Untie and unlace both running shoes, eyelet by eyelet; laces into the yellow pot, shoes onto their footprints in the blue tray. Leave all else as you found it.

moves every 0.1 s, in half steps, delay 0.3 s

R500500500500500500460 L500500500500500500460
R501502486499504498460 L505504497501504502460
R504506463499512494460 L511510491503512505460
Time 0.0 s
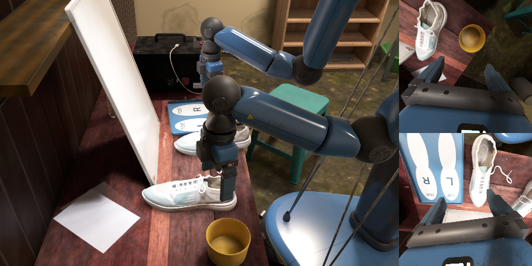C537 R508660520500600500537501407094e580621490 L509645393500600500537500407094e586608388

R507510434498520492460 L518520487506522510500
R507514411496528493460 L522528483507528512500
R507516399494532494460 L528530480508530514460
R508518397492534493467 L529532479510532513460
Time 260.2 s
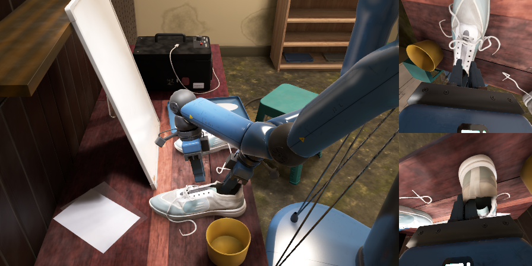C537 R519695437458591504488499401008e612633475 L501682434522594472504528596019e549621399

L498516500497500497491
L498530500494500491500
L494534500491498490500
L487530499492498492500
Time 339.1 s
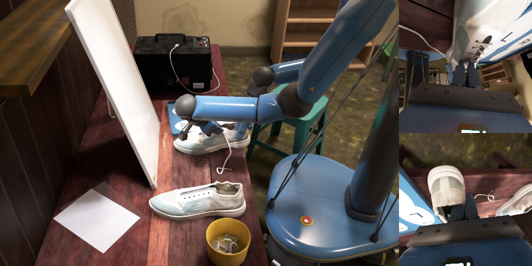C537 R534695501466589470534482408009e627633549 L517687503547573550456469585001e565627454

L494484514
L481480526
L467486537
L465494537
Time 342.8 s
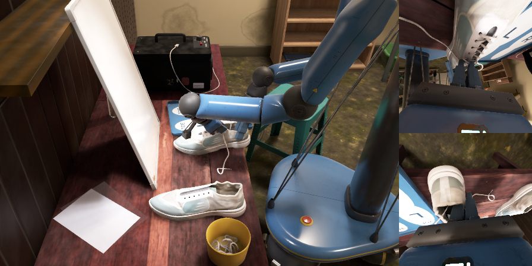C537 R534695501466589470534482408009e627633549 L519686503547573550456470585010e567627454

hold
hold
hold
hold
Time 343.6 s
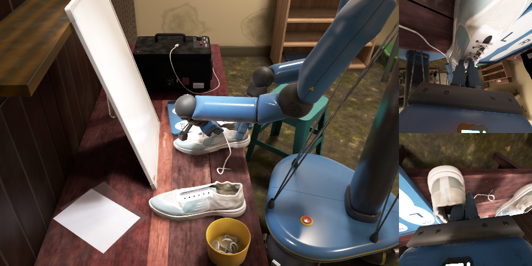C537 R534695501466589470534482408009e627633549 L517687502547572550457470585010e565627454

hold
hold
hold
hold
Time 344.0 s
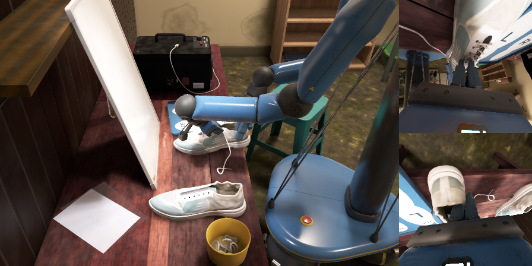C537 R534695501466589470534482408009e627633549 L517687502547572550457470585010e565627454

hold
L499504502498500501495
L499504502498500501495
L500504500498500501495
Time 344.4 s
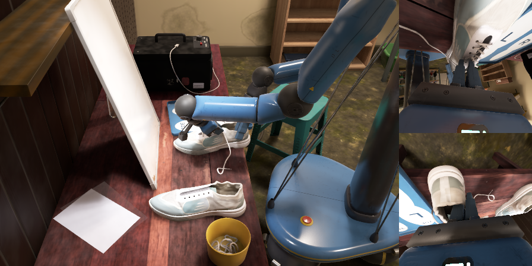C537 R534695501466589470534482408009e627633549 L517687502547572550457470585010e565627454

hold
hold
hold
hold
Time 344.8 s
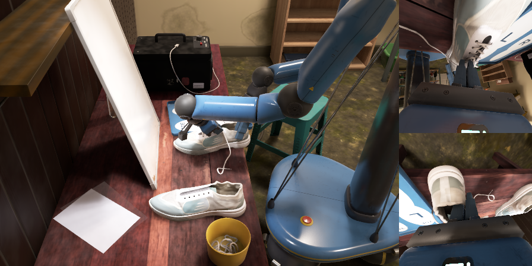C537 R534695501466589470534482408009e627633549 L517687502547573549457470585002e565627455

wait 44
L500494506
L496476516499500504500
L487458527498500513500
L478450538494500523500
L474450547494500529500
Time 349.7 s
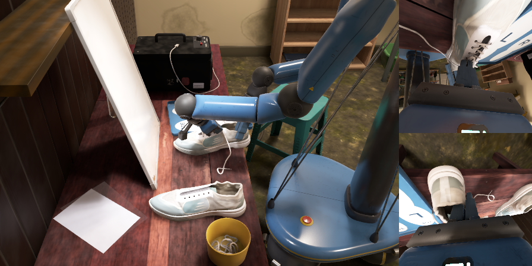C537 R534695501466589470534482408009e627633549 L517686503547573549457470585002e566627455

L471454550494500531500
L472488546494500529500
L476536540495500524500
L482556530496498516500
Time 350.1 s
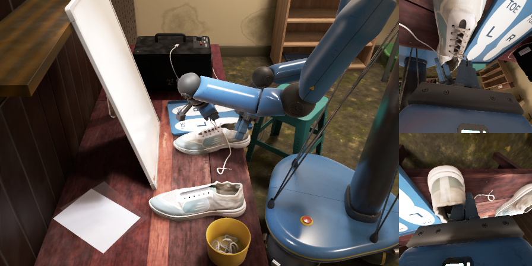C537 R534695501466589470534482408009e627633549 L512675512532583546463467587002e568627458

L487546520499498511500
L493528510500500508500
hold
hold
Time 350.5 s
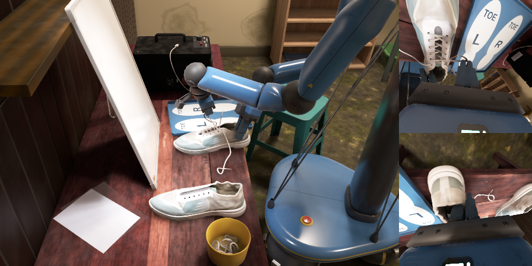C537 R534695501466589470534482408009e627633549 L507682520519588543468464588002e568627461

L500500500500500500517
hold
hold
hold
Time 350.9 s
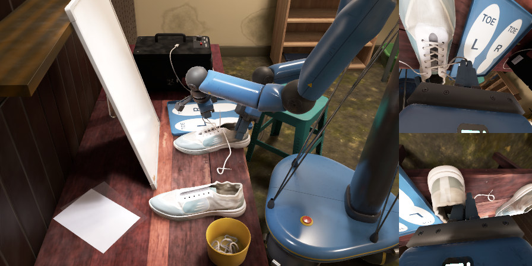C537 R534695501466589470534482408009e627633549 L507684521516589543469464588002e569627461

hold
hold
hold
L501486502
L501466504
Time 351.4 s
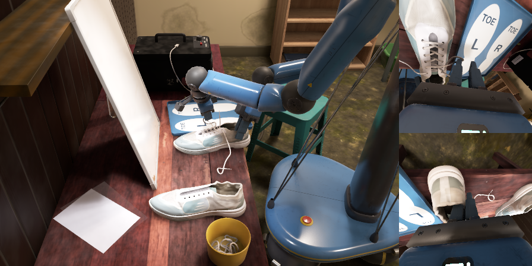C537 R534695501466589470534482408009e627633549 L507684521516589543469464588019e569627461

L509456495500500494500
L520458484502500487500
L532476468506500477500
L542498452506500471500
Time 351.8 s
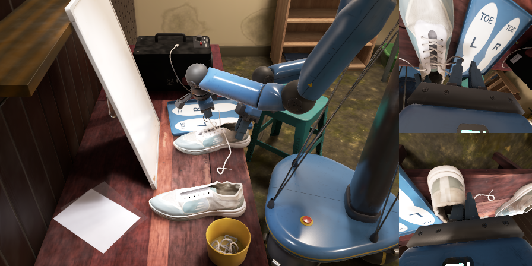C537 R534695501466589470534482408009e627633549 L507679521517589543469464588019e569627460

L547510447508500469500
L548514449508500469500
L538512458507500473500
L526510467505500480500
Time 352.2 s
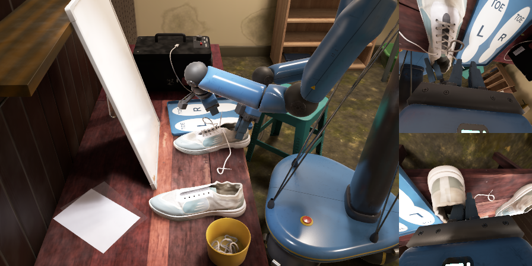C537 R534695501466589470534482408009e627633549 L515676513532583546463466586019e571629456

L517506480500502487500
hold
L500500500500500500500
hold
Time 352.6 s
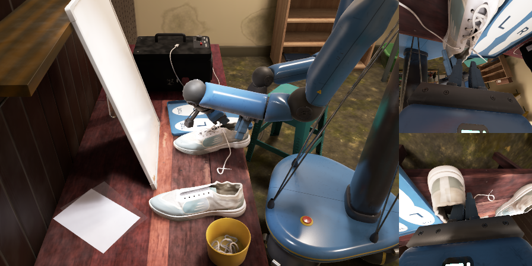C537 R534695501466589470534482408009e627633549 L523678504546573550456470585019e572629453

L500500500500500500491
L498512499
L494530500
L491534498
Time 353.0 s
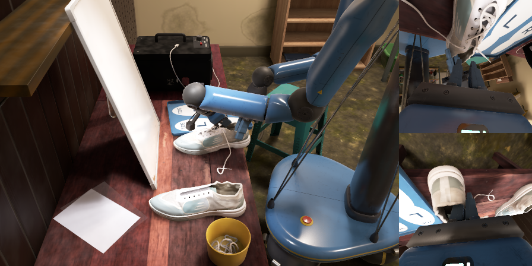C537 R534695501466589470534482408009e627633549 L523678504547573550457470585019e572629453

L491526496
L487518498
L484514496
L482510497
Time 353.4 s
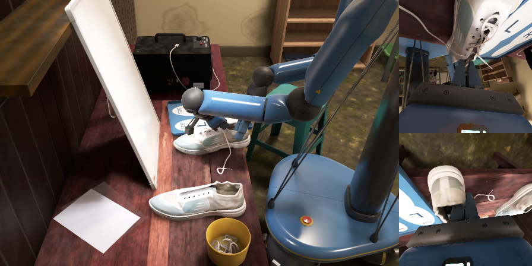C537 R534695501466589470534482408009e627633549 L522684504547573550457470585010e570628454

L480506495
L486506496
L496506499
L498504501
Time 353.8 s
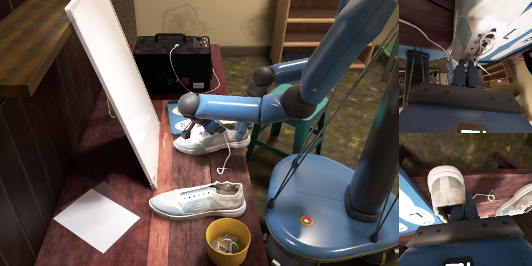C537 R534695501466589470534482408009e627633549 L518687503547573550457470585010e566627454

hold
hold
hold
L498504501500500500490
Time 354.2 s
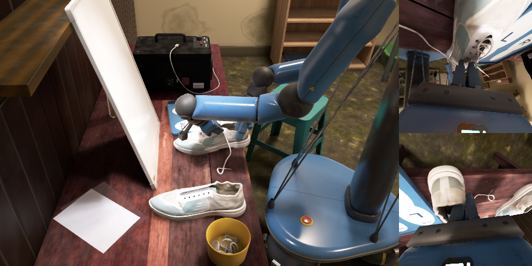C537 R534695501466589470534482408009e627633549 L517687502547573550457470585010e565627454

hold
hold
hold
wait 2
L502502499
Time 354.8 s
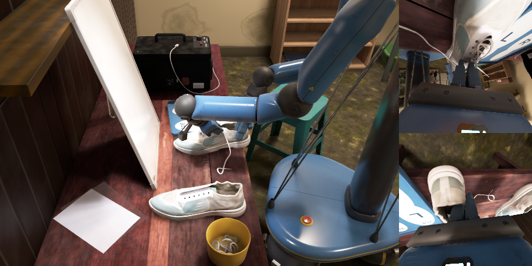C537 R534695501466589470534482408009e627633549 L517687503547573550457470585001e565626455

L504482501498500501500
L504458501497500503500
L501438502491502513500
L496428501485502521500
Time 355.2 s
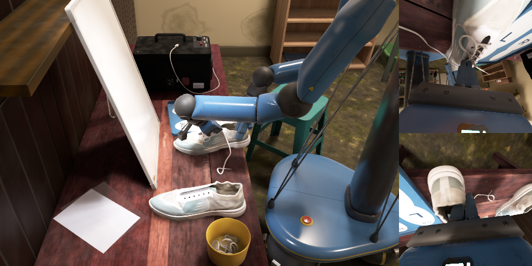C537 R534695501466589470534482408009e627633549 L517687502547573550457470585001e566627454

L494430500487498527500
L493440498490496530500
L493444498492494531500
L494442500493496533500
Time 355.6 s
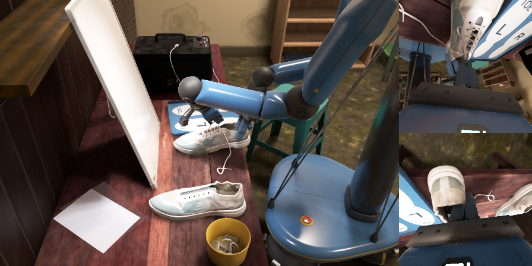C537 R534695501466589470534482408009e627633549 L517671503535583543461471588001e572629454

L493440498493496533500
L491448492492498531500
L484482465488502522500
L478518438483504513500
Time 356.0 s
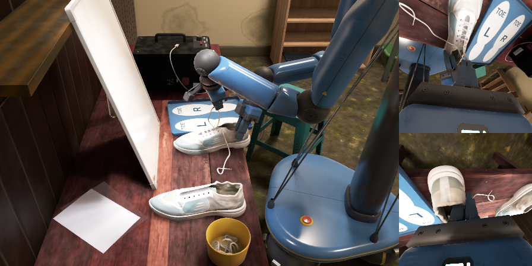C537 R534695501466589470534482408009e627633549 L515659502514591539465468588001e579631453

L476544424482506503500
L476560424482508495500
L479572435482508487500
L484582451482508482500
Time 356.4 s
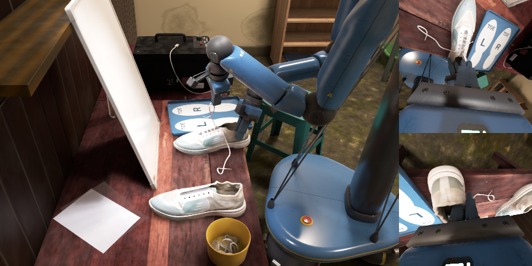C537 R534695501466589470534482408009e627633549 L511659490501596528472474592001e582632451

L490590465486504489500
L493594475490502501500
L496594480493502506500
L495588483496502507500
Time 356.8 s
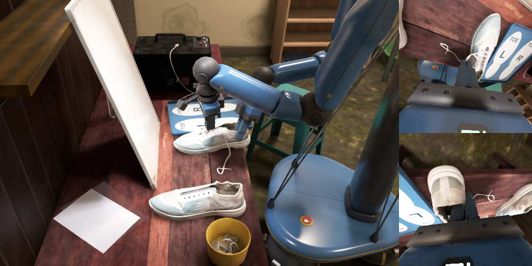C537 R534695501466589470534482408009e627633549 L507675480511598517475487596001e578631451

L494570487496500507500
L497548490
L499524496499500502500
hold
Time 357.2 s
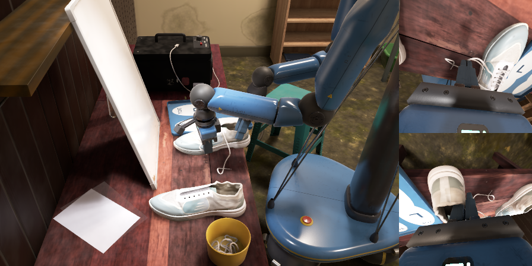C537 R534695501466589470534482408009e627633549 L507695475508599512477490597001e579631450

hold
hold
L500500500500500500510
hold
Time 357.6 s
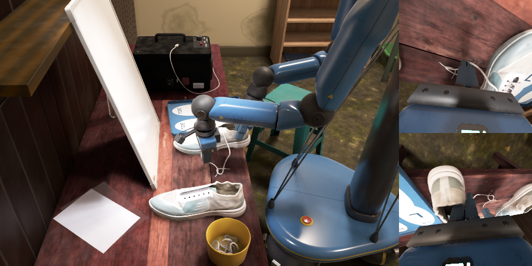C537 R534695501466589470534482408009e627633549 L506699474506599511477491597001e580631450

hold
hold
L500498500
L504480499498500499500
L506456498497500497500
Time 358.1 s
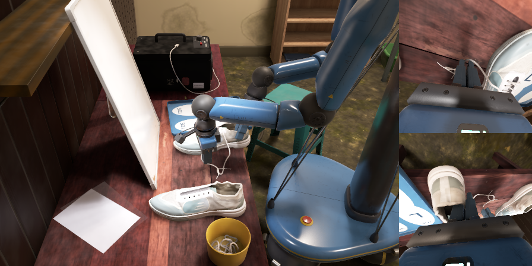C537 R534695501466589470534482408009e627633549 L506699474506599511477491597011e580631450

L510432499496502495500
L513418502494502493500
L518426518490502493500
L522442541488504493500
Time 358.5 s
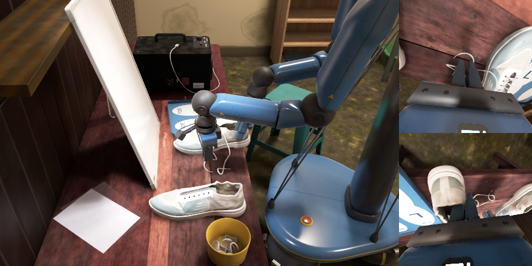C537 R534695501466589470534482408009e627633549 L508690474508599509477493597011e580631450

L525468566488504495500
L527494584491504496500
L528506590493504496500
L528506590493504496500
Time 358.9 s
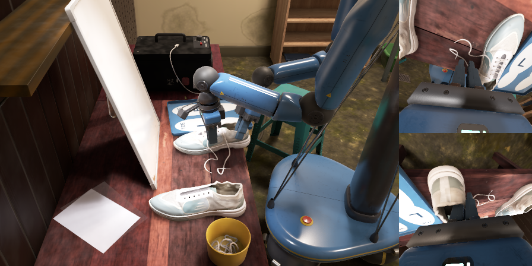C537 R534695501466589470534482408009e627633549 L513677483512599500479502598011e579631454

L527504592494504495500
L525508586495504491500
L518522561489504484500
L507536531483502478500
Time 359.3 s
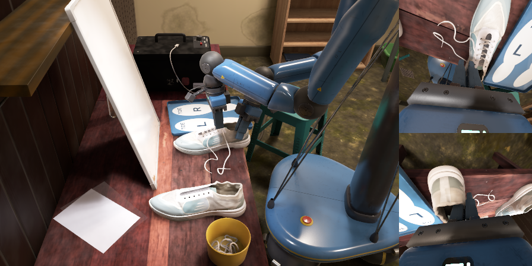C537 R534695501466589470534482408009e627633549 L518678500515599494482509598011e575629462

L497534511482502474500
L492524502483502476500
L489514497487500483500
L486508494490500488500
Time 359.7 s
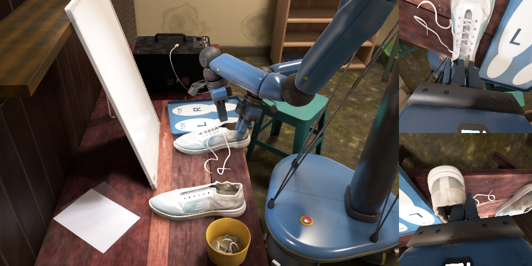C537 R534695501466589470534482408009e627633549 L521684512528595483486521597011e565623473

L479506494
L476508495
L484508496500500500500
L494506500
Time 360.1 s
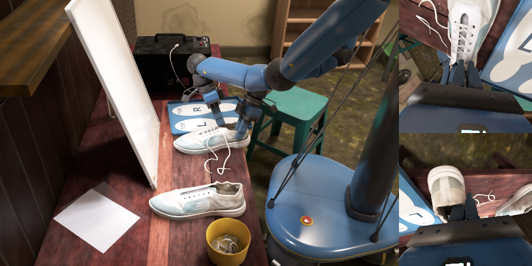C537 R534695501466589470534482408009e627633549 L518687511539588474490532594011e556616479

hold
hold
hold
L499504498500500500489
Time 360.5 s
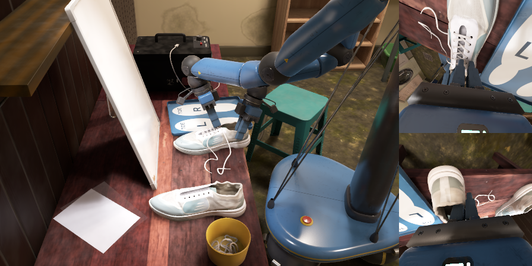C537 R534695501466589470534482408009e627633549 L516688511539588474490532594011e554615479

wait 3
L500506500
hold
L500504500
L501494496502500501500
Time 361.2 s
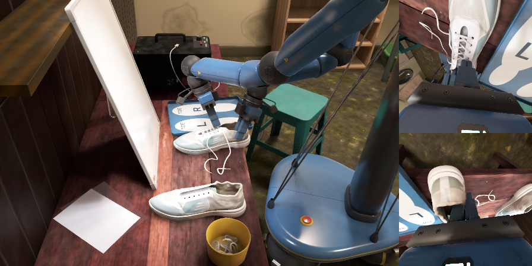C537 R534695501466589470534482408009e627633549 L516688510539588474490533594000e554615479

L503484489504500505500
L501484481508500512500
L499488475513500517500
L500492471511500516500
L500496471508500512500
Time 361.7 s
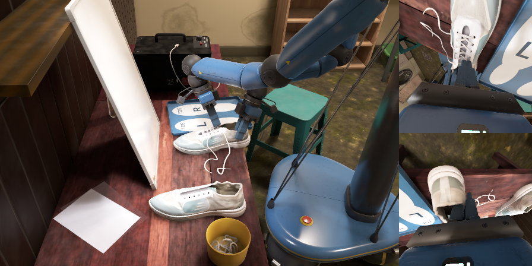C537 R534695501466589470534482408009e627633549 L516686509537590476489530595000e559619475

L499498482
hold
hold
hold
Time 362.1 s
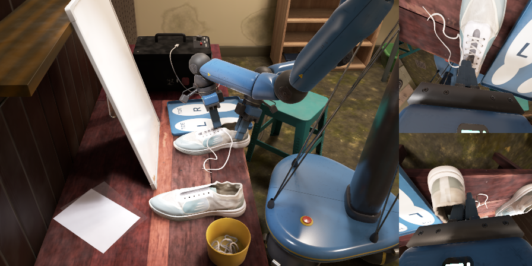C537 R534695501466589470535482408009e627633549 L516685503526595483486521597000e566625468

hold
hold
hold
hold
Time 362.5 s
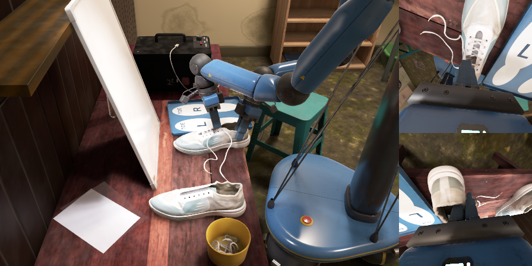C537 R534695501466589470535482408009e627633549 L516684503527595483486521597000e566625468

hold
hold
L500500500500502500510
hold
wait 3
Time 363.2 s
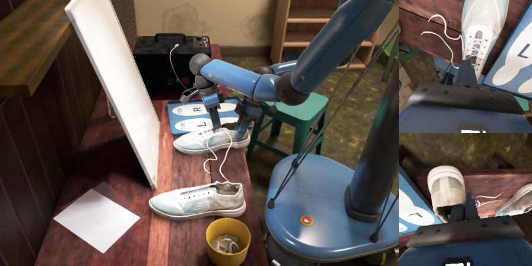C537 R534695501466589470535482408009e627633549 L516685503526595483487521597000e566625468

hold
L500494500503498503500
L502486499507498510500
L509482510508500512500
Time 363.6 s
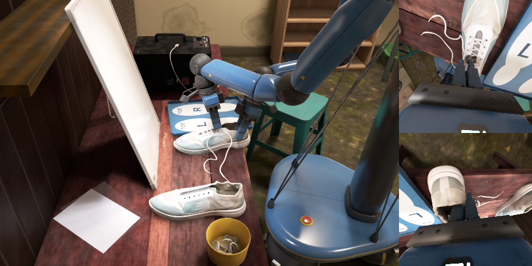C537 R534695501466589470534482408009e627633549 L516684503526595483487521597010e566625468

L521482529509500510500
L524496541502500499500
L520518540492500486500
L510528528486500479500
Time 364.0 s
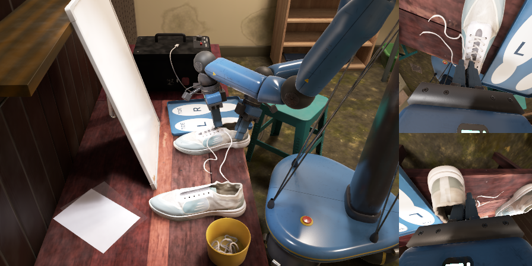C537 R534695501466589470534482408009e627633549 L517681504520597488485515598010e571627465

L499526511483500476500
L492518500486500479500
L487508498490500486500
L482506495493502492500
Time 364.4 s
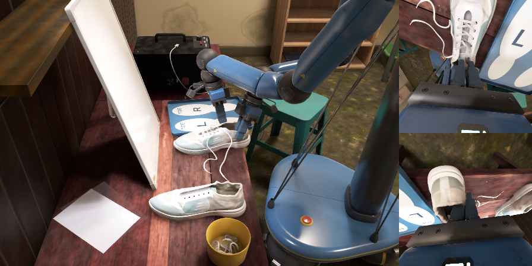C537 R534695501466589470534482408009e627633549 L521685512530594481487524596010e563622474

L477506494
L480506495
L489506499
hold
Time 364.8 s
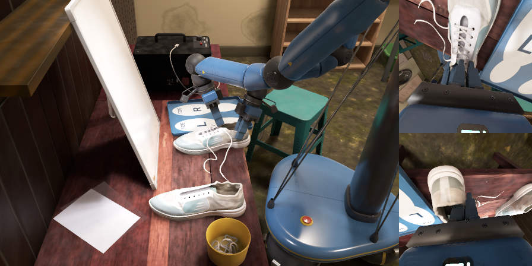C537 R534695501466589470534482408009e627633549 L517687511539588474491532594010e555616479

hold
hold
hold
L502502499500500500490
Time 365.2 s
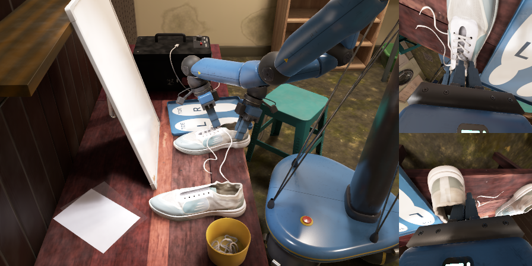C537 R534695501466589470534482408009e627633549 L515688511539588474491532594010e554615479

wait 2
L500504500
L501498496
L500486487503498503500
L492480471507498510500
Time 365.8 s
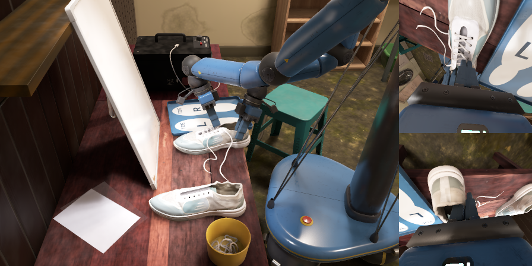C537 R534695501466589470534482408009e627633549 L516688510539588474491532594001e554615479

L480486447511500518500
L476492438511502518500
L479496448505502511500
L486498465502500506500
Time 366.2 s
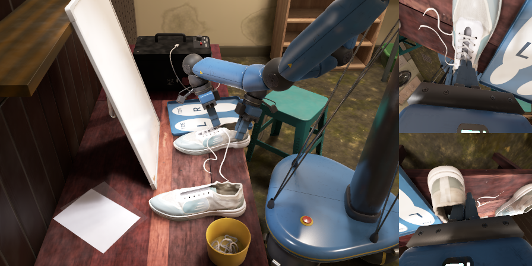C537 R534695501466589469535482408009e627633549 L514685506534591478488527595001e561621472

hold
hold
hold
hold
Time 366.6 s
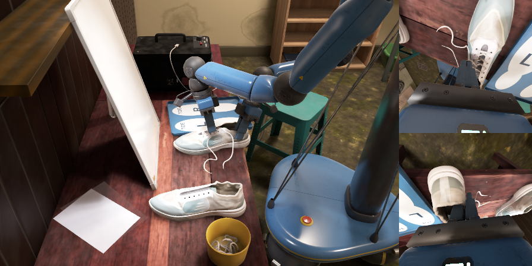C537 R534695501466589470535482408009e627633549 L511685496526595482487522597001e564624466

hold
hold
L498500499500500500518
hold
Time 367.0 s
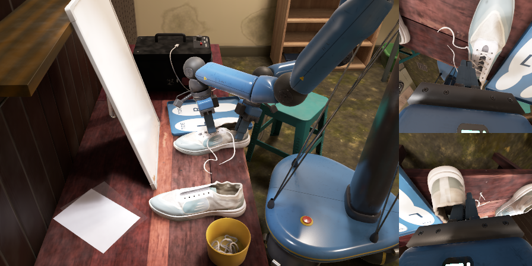C537 R534695501466589470535482408009e627633549 L511685496526595482487522597001e564624466

L500500500
hold
hold
L500500500
